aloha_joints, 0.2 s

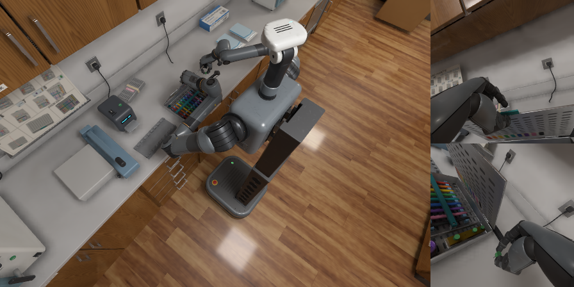R joints 31 72 -51 113 54 -43 26, 567 -236 76, -1 0 -100, 88 47 -1, 0, tips 17 35 124, 25 59 125, 6 44 70, -13 41 63. L joints 39 30 -71 120 -25 -96 107, 519 -23 209, 58 -18 -80, -79 -38 -49, 7, tips 16 -30 124, 25 -63 125, 6 -44 75, -13 -40 67. Torso joints 756. Base. Camera -122 539 1121, 26 -36 -90, -76 -65 4
[0.675, 0.517, -1.236, 2.092, -0.429, -1.671, 1.860, 0.07, 0.016, -0.030, 0.124, 0.025, -0.063, 0.125, 0.006, -0.044, 0.075, -0.013, -0.040, 0.067, 0.534, 1.252, -0.890, 1.976, 0.937, -0.749, 0.453, 0.00, 0.017, 0.035, 0.124, 0.025, 0.059, 0.125, 0.006, 0.044, 0.070, -0.013, 0.041, 0.063, 0.756, 0.000, 0.000, 0.000]

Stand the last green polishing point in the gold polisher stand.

[0.736, 0.499, -1.119, 2.018, -0.264, -1.618, 1.786, 0.05, 0.017, -0.032, 0.123, 0.025, -0.062, 0.125, 0.006, -0.044, 0.076, -0.013, -0.040, 0.067, 0.535, 1.250, -0.893, 1.975, 0.935, -0.753, 0.454, 0.00, 0.018, 0.039, 0.123, 0.025, 0.055, 0.124, 0.006, 0.044, 0.070, -0.013, 0.041, 0.062, 0.757, 0.000, 0.000, 0.000]
